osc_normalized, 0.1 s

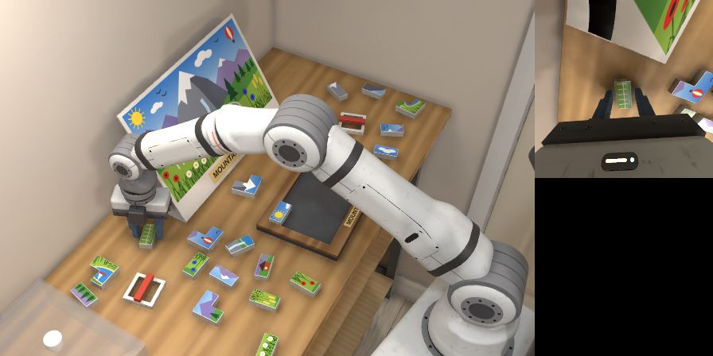R 691 213 21, 0 0 -100, -81 -58 0, 40. Base. Camera -88 724 1136, 45 -52 -73, -75 -66 0

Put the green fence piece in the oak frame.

[0.001, 0.001, 0.003, 0.000, 0.000, 0.000, 0.61, 0.000, 0.000, 0.000]
